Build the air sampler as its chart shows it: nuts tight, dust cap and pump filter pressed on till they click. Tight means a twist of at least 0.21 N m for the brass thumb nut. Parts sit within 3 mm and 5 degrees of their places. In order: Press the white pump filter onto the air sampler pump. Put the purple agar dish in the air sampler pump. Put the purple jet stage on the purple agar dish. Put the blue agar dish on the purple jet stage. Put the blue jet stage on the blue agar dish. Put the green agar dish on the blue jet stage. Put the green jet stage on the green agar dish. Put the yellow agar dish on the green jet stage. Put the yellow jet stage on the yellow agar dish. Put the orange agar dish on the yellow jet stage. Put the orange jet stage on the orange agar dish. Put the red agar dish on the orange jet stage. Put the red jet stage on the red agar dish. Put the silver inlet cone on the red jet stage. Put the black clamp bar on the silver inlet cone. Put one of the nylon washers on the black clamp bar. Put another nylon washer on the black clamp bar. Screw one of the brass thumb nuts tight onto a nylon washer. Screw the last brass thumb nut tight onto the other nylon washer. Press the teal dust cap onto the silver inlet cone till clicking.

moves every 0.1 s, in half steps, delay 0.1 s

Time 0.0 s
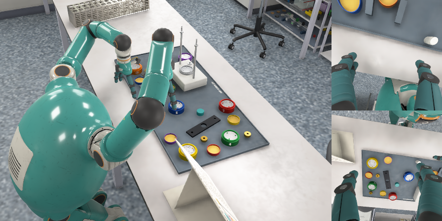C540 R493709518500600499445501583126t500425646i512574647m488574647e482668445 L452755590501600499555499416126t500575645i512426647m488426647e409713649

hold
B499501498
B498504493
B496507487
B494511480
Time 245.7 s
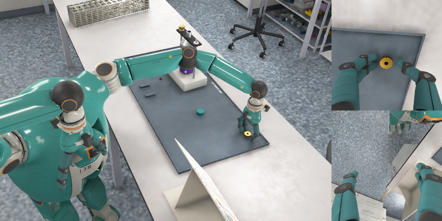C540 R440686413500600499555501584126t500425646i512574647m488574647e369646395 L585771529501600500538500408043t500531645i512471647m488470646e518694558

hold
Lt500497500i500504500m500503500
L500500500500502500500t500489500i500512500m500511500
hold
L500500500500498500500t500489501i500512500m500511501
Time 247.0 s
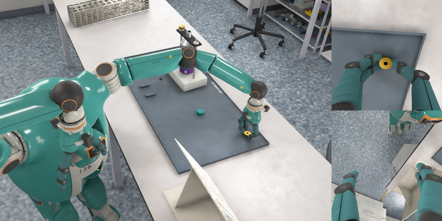C540 R440686413500600499555501584126t500425646i512574647m488574647e369646395 L585770529501600500539500408019t500518644i512482646m488483646e518693558

L485442514500480500500
L479424520500470500500
L474414523500464500500
L473412524501464502500
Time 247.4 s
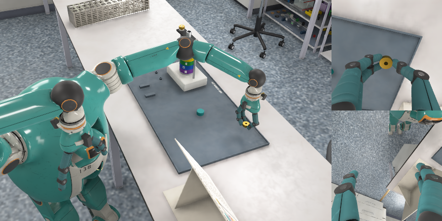C540 R440686413500600499555501584126t500425646i512574647m488574647e369646395 L581754533501600500557500418019t500519645i512482646m488483646e514685566

L473410524501464502500
L474410523500464500500
L474410523500464500500
L474412523501462502500e478466518
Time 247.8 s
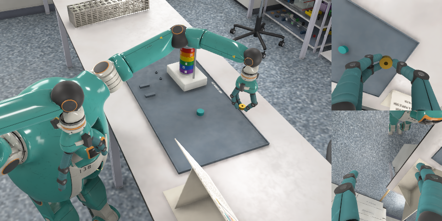C540 R440686413500600500555501584126t500425646i512574647m488574647e369646395 L575734538501600500578499437019t500519645i512482646m488483646e508677574

L474412523501462502500
L474410523501464502500
L473412524501464502500
L474412523500464500500
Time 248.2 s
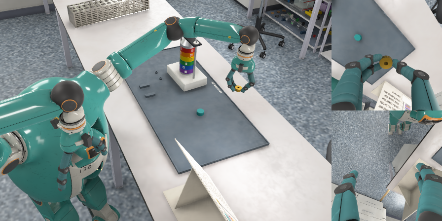C540 R440686413500600500555501584126t500425646i512574647m488574647e369646395 L569715543500600500592500462019t500519645i512482646m488483646e503672577

L476414522500466500500
L478420521501468502500
L482438516501474502500
L487458510501482502500
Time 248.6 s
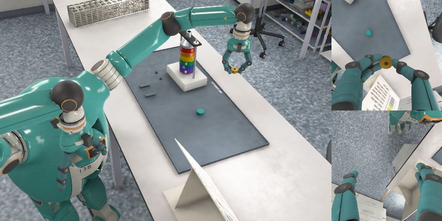C540 R440686413500600499555501584126t500425646i512574647m488574647e369646395 L564698548500600500599500484019t500519645i512482646m488483646e501668578

L494480506
L498494501
L500500500500500500500
hold
B499501501
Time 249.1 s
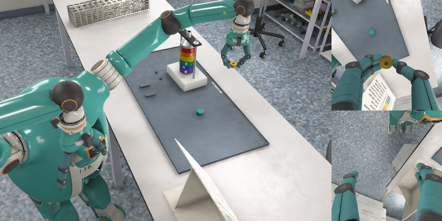C540 R440686413500600499555501584126t500425646i512574647m488574647e369646395 L563695549500600500599500488019t500519645i512482646m488483646e501667578

B494505508
L500500500 B486512522
B476519537
B468525547
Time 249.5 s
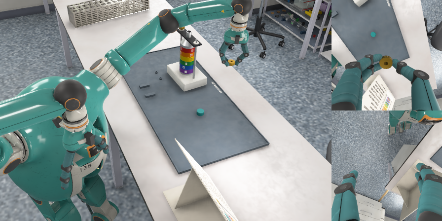C540 R442687419499600500551500586126t500425646i512574647m488574647e373646400 L560695560500600501600500493019t500519645i512482646m488483646e493667591

B465528551
B466527550
B471523544
B478517533
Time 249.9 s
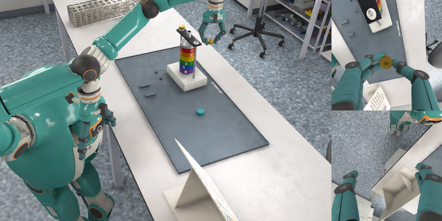C540 R446686446500600499537501593126t500425646i512574647m488574647e381646415 L541695603500600500600500508019t500519645i512482646m488483646e472667621

B488509518
hold
hold
hold
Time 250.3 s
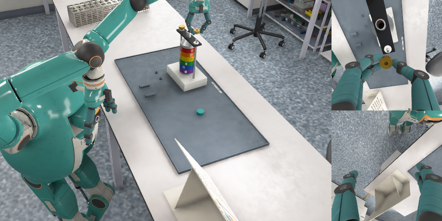C540 R447686453500600499533501594126t500425646i512574647m488574647e382646418 L534695615500600500599500513019t500519645i512482646m488483646e467667627

hold
hold
Lt500489496m500506498
hold
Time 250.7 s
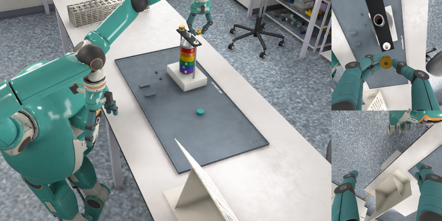C540 R447686453500600499533501594126t500425646i512574647m488574647e382646418 L534695614500600500599500512019t500519645i512482646m488483646e467667627

hold
hold
hold
L499508503500496500500
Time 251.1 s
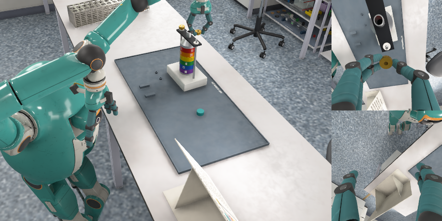C540 R447686453500600499533501594126t500425646i512574647m488574647e382646418 L534695614500600500599500512019t500518645i512482646m488483646e467667627

L499516503500494500500
L499518503500492500500
L498518504500492500500
hold
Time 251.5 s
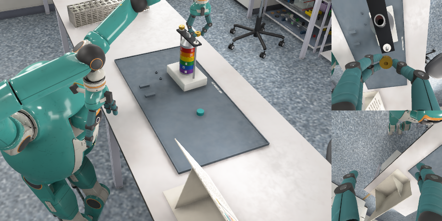C540 R447686453500600499533501594126t500425646i512574647m488574647e382646418 L534698614500600500599500517019t500518645i512482646m488483646e466668629

hold
hold
L502500499
hold
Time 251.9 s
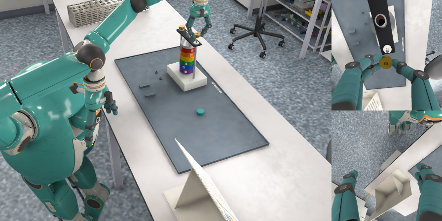C540 R447686453500600499533501594126t500425646i512574647m488574647e382646418 L534699615500600500598500518019t500518645i512482646m488483646e466668629

L501506509502500499500
L499516524506500499500
L499520524506500499500
L499516513
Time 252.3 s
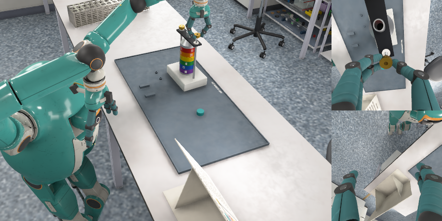C540 R447686453500600499533501594126t500425646i512574647m488574647e382646418 L534702618501600503598499518019t500518645i512482646m488483646e465670631

L499512503
L500512500
L500512500
L500514500
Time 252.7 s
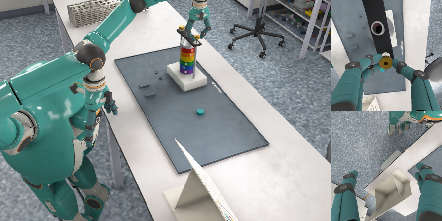C540 R447686453500600499533501594126t500425646i512574647m488574647e382646418 L534705619501600503598499518019t500518645i512482646m488483646e464671632

L500514500
L500512500
L500508500
hold
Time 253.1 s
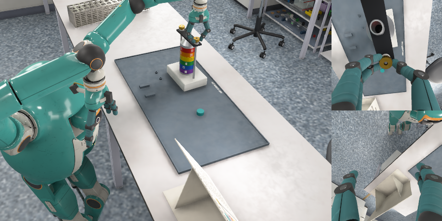C540 R447686453500600499533501594126t500425646i512574647m488574647e382646418 L534707618501600503598498518019t500518645i512482646m488483646e463672633

hold
L501502502497522499500t500487494i500512496m500508498
L499500503496550500500t500479490i500518493m500514495
L499500503497576502500t500478489i500519492m500515494
L501502502498594501500t500477489i500520492m500516494
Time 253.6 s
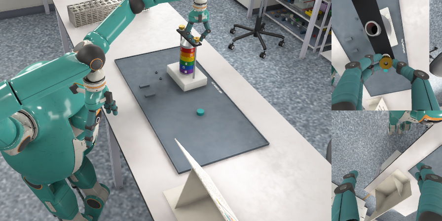C540 R447687453500600499533501594126t500425646i512574647m488574647e382646418 L534707618501600501600499493018t500518644i512483646m488483646e464672633

L500500500500604500500
L500500500500606500500e499496498
L500500500500606500500
L500500500499606498500
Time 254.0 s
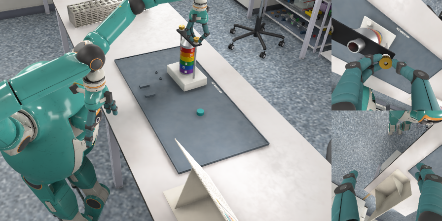C540 R447686453500600499533501594126t500425646i512574647m488574647e382646418 L534707618500600501566500425017t500517644i512483646m488483645e464672633

L500500500499606498500
L500500500500606500500
L500500500500606500500
L500500500500604500500
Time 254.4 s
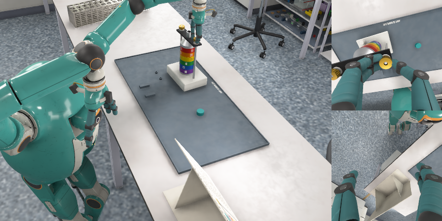C540 R447686453500600499533501594126t500425646i512574647m488574647e382646418 L533707618501600501492501400017t500517644i512483646m488483645e463673634

L500500500500604500500e496496500
L500500500500606500500
L500500500498606501500
L500500500499606503500
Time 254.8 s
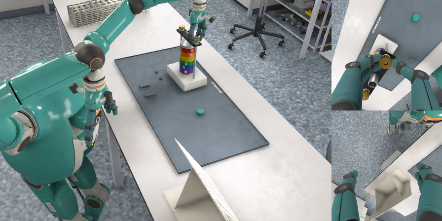C540 R447686453500600499533501594126t500425646i512574647m488574647e382646418 L533707618502600501423502436017t500517644i512483646m488483645e463673634

L500500500500606500500
L500500500500598500500
L499500498500562500500
L499500498
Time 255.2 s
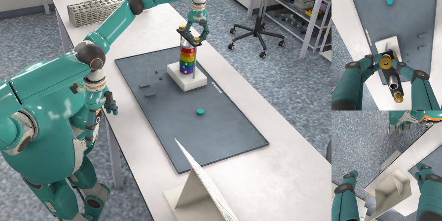C540 R447686453500600499533501594126t500425646i512574647m488574647e382646418 L533707619501600501400501503017t500517644i512483646m488483645e463674634

hold
L499500498501500502500
hold
hold
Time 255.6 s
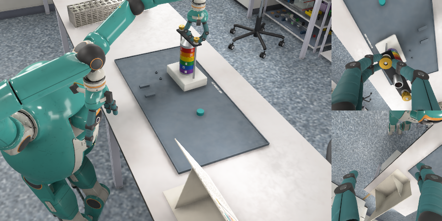C540 R447686453500600499533501594126t500425646i512574647m488574647e382646418 L533707619501600501400501508017t500517644i512483646m488483645e463674634

Lt500483493i500515495m500512496
L499500498500496500500t500494498i500505499m500504499
L499500498500488500500t500501500i500499500m500499500
L499500498500476500500t500502500i500498500m500498500
L501502497500438500500t500503500i500497500m500497500e499496498
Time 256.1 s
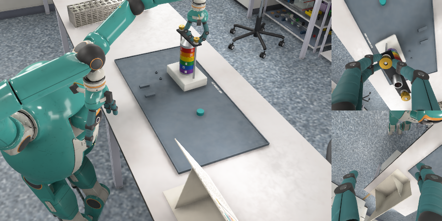C540 R447686453500600499533501594126t500425646i512574647m488574647e382646418 L533707619501600501400501502021t500519644i512481646m488481646e463674634

L501502497500402500500t500504500i500496500m500497500
L501500497500386500500t500506500i500494500m500495500
L502500499500384500500i500496500
L503500501500382500500t500503500i500497500e501492494
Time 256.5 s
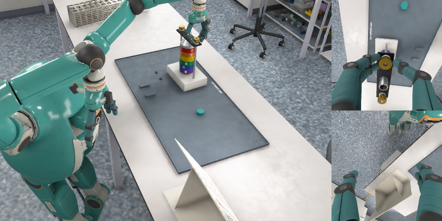C540 R447686453500600499533501594126t500425646i512574647m488574647e382646418 L533707618501600501424501435030t500524645i512476646m488477646e463674634

L503500501499382498500t500501501
L502498499499382498500t500501501
L501500502500382500500
L503500501500384500500
